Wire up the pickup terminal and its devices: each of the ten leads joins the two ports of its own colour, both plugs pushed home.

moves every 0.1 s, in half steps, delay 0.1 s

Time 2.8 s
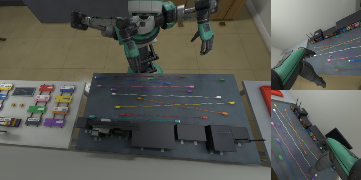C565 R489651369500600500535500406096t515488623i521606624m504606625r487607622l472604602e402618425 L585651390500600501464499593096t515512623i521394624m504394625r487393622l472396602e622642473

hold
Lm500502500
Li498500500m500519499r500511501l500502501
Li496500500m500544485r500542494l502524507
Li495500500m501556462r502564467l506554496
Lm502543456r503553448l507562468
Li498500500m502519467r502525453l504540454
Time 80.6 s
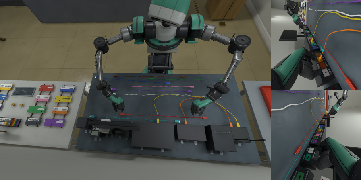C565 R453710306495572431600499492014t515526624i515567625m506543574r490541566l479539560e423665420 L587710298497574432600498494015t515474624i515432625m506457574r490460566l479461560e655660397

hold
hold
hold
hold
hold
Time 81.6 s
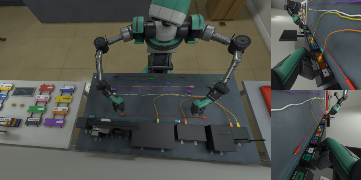C565 R454709306495572431600500492014t515526624i515567625m506543574r490541566l479539560e422665420 L587710298497574432600498494015t515474624i515432625m506457574r490460566l479461560e655660397

R504502501500518500500 L508502501500482500500
R504504501500526500500 L510502504500474500500
R504504501500532500500 L510504504500468500500
R506504499500536500500 L510504504498462500500
R506504499500538500500 L510504502498460500500
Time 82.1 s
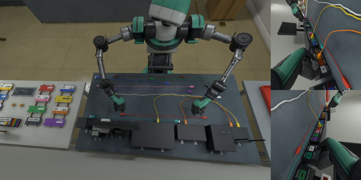C565 R454710306482572433597500474014t515526624i515567625m506543574r490541566l479539560e421664423 L590711298509574433599498512015t515474624i515432625m506457574r490460566l479461560e656656399

R508504499500540500500 L512504502500460500500
R508504499500540500500 L514504500500460500500
R509504497500540500500 L514504500500458502500
R505506497500540500500 L514502498498458502500
R505506497500540500500 L514504498498458500500e486504484
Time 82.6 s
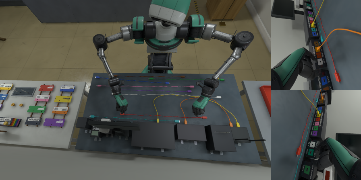C565 R455712306461572443583500444014t515526624i515567625m506543574r490541566l479539560e422660422 L594712299532573440589498545015t515474624i515432625m506457574r490460566l479461560e655654398

R505506497498540500500 L514504498498460500500e483498481
R505502497498540500500 L514504498498460500500
R504506499500540500500e520500465 L515506496500460500500
R507504497500540500500 L513506494500460500500
R505506497500540502500 L513508494500460500500
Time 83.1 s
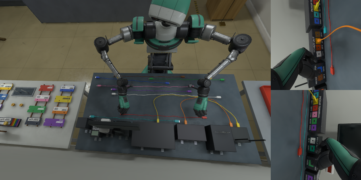C565 R456713306444572460558500418014t515526624i515567625m506543574r490541566l479539560e425661415 L599714298552572454567499574015t515474624i515432625m506457574r490460566l479461560e651655393

R505506497500540500500 L515508494500460500500
R505506497500540500500 L515506492500460500500
R505504495500538500500 L515506492498460500500
R505506495500538500500 L515506492498460500500
R503506496500538500500e539498458 L515506492500460500500e460500473
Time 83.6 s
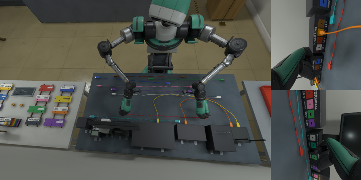C565 R456715306433572482526500403014t515526624i515567625m506543574r490541566l479539560e433662404 L603715297564572475537499593015t515474624i515432625m506457574r490460566l479461560e643656386

R503504496500536502500 L515504494500464500500e463500476
R502502498500530502500 L513504496500470498500e469502481
R502504500500522500500 L509504497500478498500e476504486
R502500498500514500500 L505502497500486500500
R500500500 L502500498
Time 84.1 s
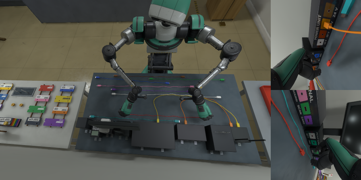C565 R457716305431572502498500400014t515526624i515567625m506543574r490541566l479539560e441662396 L607717296569572495508500600015t515474624i515432625m506457574r490460566l479461560e634657381

hold
hold
hold
R500506500 L502506500
R500514498 L502514500
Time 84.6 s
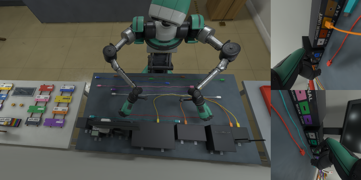C565 R457716305431572503495500400014t515526624i515567625m506543574r490541566l479539560e442662395 L607717296569572496506500600015t515474624i515432625m506457574r490460566l479461560e634657380

R502528498500502500500 L502526500
R502536498 L500536500
R500544498 L500544500
R500544500 L500544500
R500538500 L502538500
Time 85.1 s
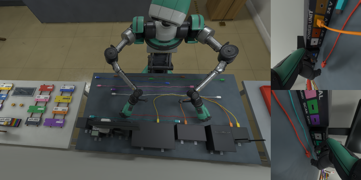C565 R457725305431572504494500400014t515526624i515567625m506543574r490541566l479539560e444666394 L607726296569572496506500600015t515474624i515432625m506457574r490460566l479461560e633660380

R500528500500502500500 L502530500
R500518500 L500520500
R500512500 L500512500
hold
hold
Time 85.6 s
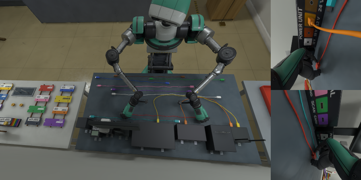C565 R457731305431572505493500400014t515526624i515567625m506543574r490541566l479539560e445669393 L607731296569572496506500600015t514474624i515432625m506457574r490460566l479461560e632664379

R500504500 Li500501500
Rt500505500i500495500 Lt501496500i500505500
hold
Ri501494500
Rt501504500i501493500 Lt501496500i501506500
Rt500504500i501492499 Lt501496500i501506500
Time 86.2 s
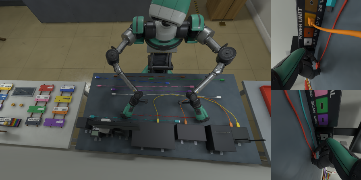C565 R457731305431572504493500400008t515531624i515565626m506543574r490541566l479539560e445669393 L607731296569572496506500600011t514471624i515435626m506457574r490460566l479461560e632664379

Ri501491499 Li501507499
Rt500504500i501491499 Lt500496500i501508499
Rt501502499i501494498 Lt500496500i501508499
Rt501508497i502488496m500500498r500500498l500500498 Lt501500500i500503499
Rt502515495i503483494m500500497r500500497 Lt501494498i501509497m500500499r500500499l500500499
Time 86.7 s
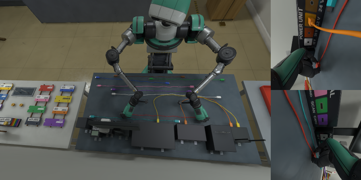C565 R457730305431572504493499400004t515533624i515561626m506543574r490541566l479539560e445669393 L607731296569572496506500600005t515468625i515439626m506457574r490460566l479461560e632664379

Rt501517494i503481493l500500497 Lt502487495i503514494m500500497r500500497l500500497
Rm500500497r499500497 Lt502483494i503518493l501500497
Rm500500497r499500497l501500498 L500504502m500500497r500500497
Rt502515495m500500497l501501498 Lm500500497r500500497l501499497
Rm500500497r500500497l501501498 Lm500500497
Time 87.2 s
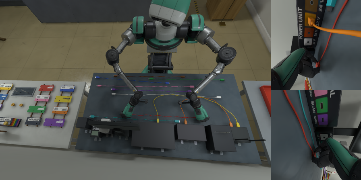C565 R457730305431572504493499400002t515535624i515561626m506544570r490540562l479539556e445669393 L607731296569572496506500600003t515466624i516441625m506456571r491460563l479461557e632664379

Rm500500497l500500498 Lm500500497r500500497
Lm500500497r499500497l500500498
R500500502m500500497r500501497l500500498 L500500502e500492500
R500492502e498488502 L500492502m500500497r500499497l500500498
R500478502 L500478502
R500460500t502513496i503484494m500501498r500501498l500501498 L500458500t501490497i502512496m500500497r500499498l500499499
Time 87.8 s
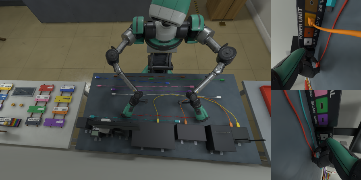C565 R457730305431572505493500400002t515535624i515560626m507544565r490541558l479540553e445668393 L607731296569572496506500600003t515466624i516441625m506456567r490460558l479460553e632663379

R506450503500496500500t501508498i502489497m500501498 L500450502500504500500t501494499i501508498m500500497r499499499l500499499
R512446502500490500500t501506498i502491497r500501499 L496448501500510500500m500499498r499498499
R522454502500482500500l500501500 L489454502500518500500l500499500
R532464501500474500500t501508498i501491497 L485462504500524500500t501492498i501507498
R540472503500468500500m500500501 L481470505500532500500
